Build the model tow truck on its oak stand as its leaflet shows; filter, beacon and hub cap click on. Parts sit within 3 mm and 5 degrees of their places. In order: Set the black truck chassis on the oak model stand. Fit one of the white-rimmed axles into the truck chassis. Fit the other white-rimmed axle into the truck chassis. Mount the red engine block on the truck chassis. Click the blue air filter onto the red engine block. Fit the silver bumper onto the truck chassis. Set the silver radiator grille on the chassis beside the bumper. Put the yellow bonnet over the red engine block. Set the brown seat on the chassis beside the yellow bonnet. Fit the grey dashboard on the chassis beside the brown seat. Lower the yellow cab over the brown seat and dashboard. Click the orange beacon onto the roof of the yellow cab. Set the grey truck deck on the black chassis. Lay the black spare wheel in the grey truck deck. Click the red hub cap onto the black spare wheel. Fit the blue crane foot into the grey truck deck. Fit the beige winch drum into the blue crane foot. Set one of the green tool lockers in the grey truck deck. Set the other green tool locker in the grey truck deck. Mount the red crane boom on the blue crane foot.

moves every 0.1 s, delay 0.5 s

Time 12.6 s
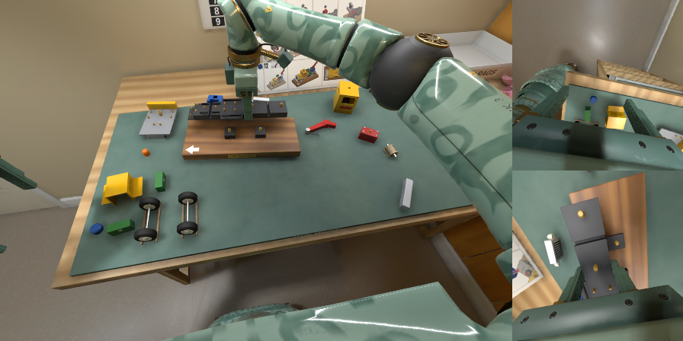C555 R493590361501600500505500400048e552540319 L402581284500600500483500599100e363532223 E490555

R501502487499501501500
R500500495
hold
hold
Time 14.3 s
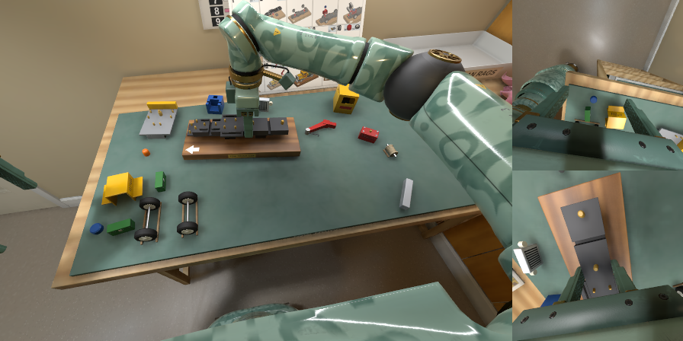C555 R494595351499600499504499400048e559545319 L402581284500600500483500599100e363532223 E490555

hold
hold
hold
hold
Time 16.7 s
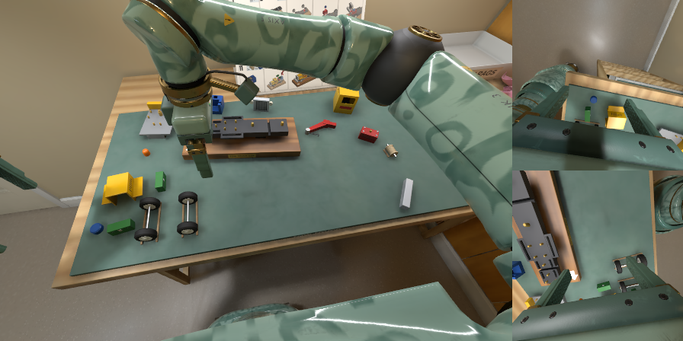C555 R474579314500600500512500401100e547538319 L402581284500600500483500599100e363532223 E490555

R499519497
R501508500
R501502500
hold
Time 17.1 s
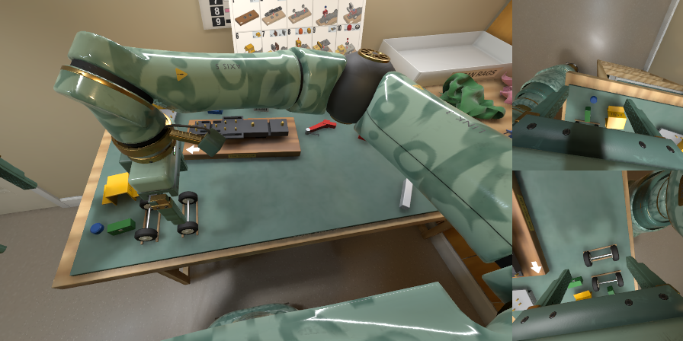C555 R465587295500600500517500401100e534543315 L402581284500600500483500599100e363532223 E490555

hold
R501512500
R501525500
R501526500
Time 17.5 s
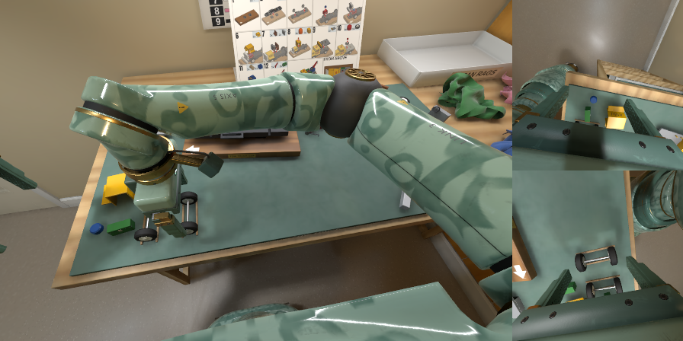C555 R464593294500600500517500401100e533549314 L402581284500600500483500599100e363532223 E490555

R501519500
R500510500
hold
hold
R500499500500500499460
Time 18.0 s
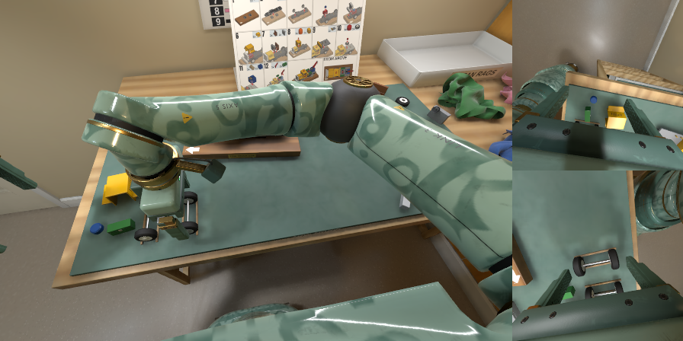C555 R464599294500600500517500401100e533552313 L402581284500600500483500599100e363532223 E490555

R501499500500500499460
R501499500500500500460
R500500500500500500490
R500500499500500500490
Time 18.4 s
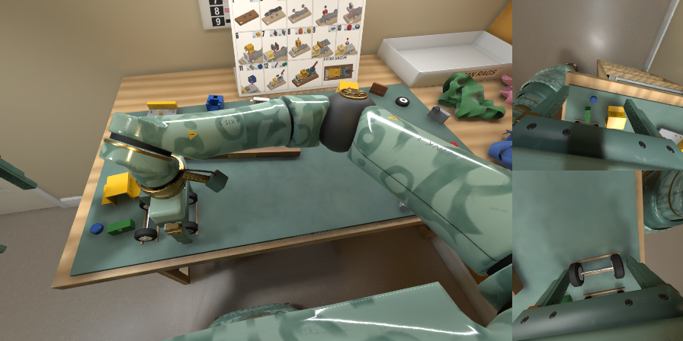C555 R464604294499600500517500401100e534555313 L402581284500600500483500599100e363532223 E490555

R500500499500500500490
hold
hold
hold
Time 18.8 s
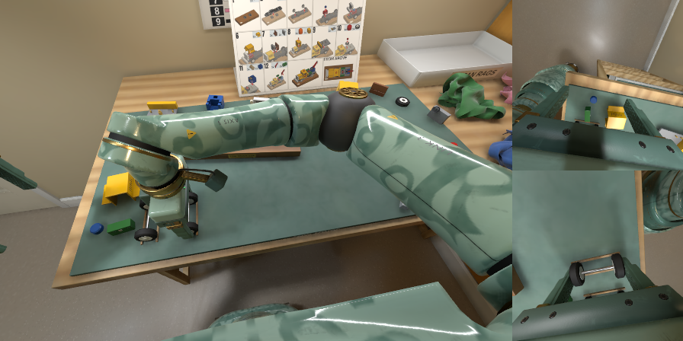C555 R464604294500600500517499401081e534555313 L402581284500600500483500599100e363532223 E490555

hold
hold
hold
R501500500
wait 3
R500485500
R501469501
R504453504500501500500
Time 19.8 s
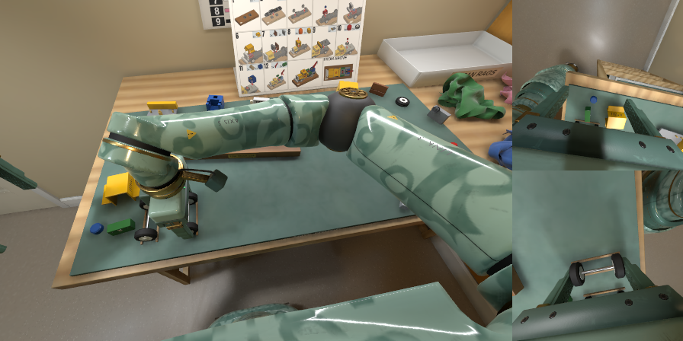C555 R464604294500600500517500401081e534555313 L402581284500600500483500599100e363532223 E490555

R509446511
R521459527500502500500
R532479542500503500500
R539493550500503500500
R540497551500503500500
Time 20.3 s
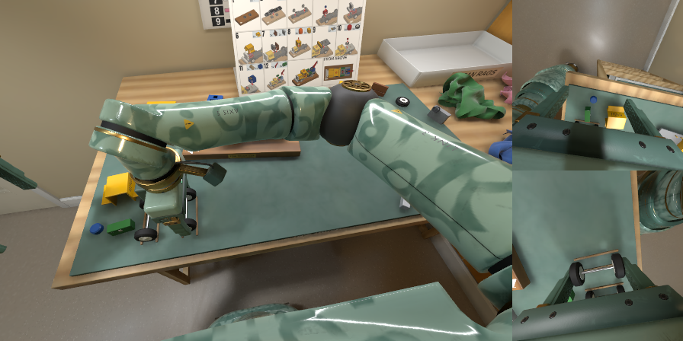C555 R464598294500600500517500401081e534551314 L402581284500600500483500599100e363532223 E490555

R540499550500503500500e540499504
R540500551501504500500
R541501552501504499500
R540502551501504499500
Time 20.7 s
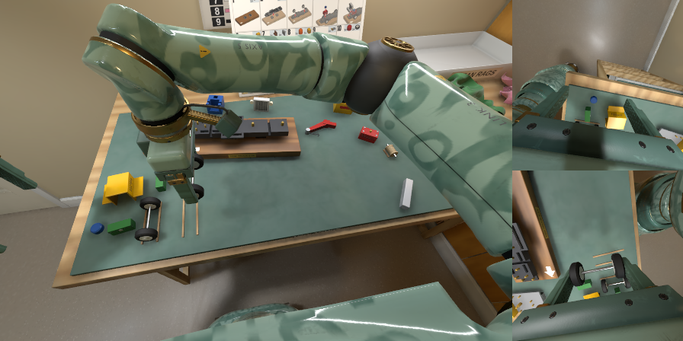C555 R472582305500600500514500401081e543540318 L402581284500600500483500599100e363532223 E490555

R537504547501503500500
R533509541501503500500
R522515528
R510519513
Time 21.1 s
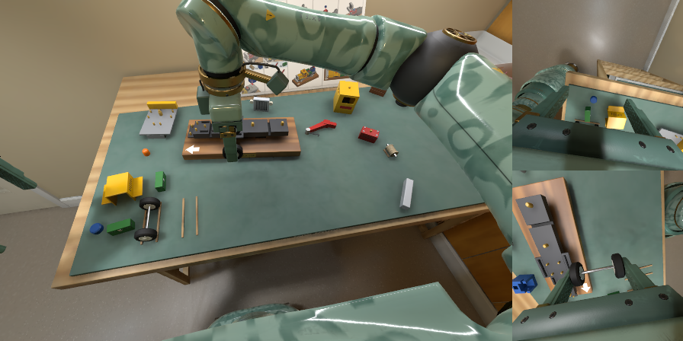C555 R489581327499600499510499400081e560538320 L402581284500600500483500599100e363532223 E490555

R503513504
R501504500500500500500
hold
hold
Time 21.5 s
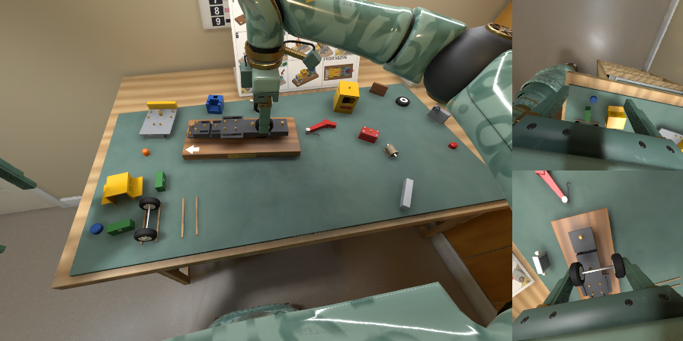C555 R504583347499600500505500400081e571537319 L402581284500600500483500599100e363532223 E490555

hold
hold
R499499499
hold
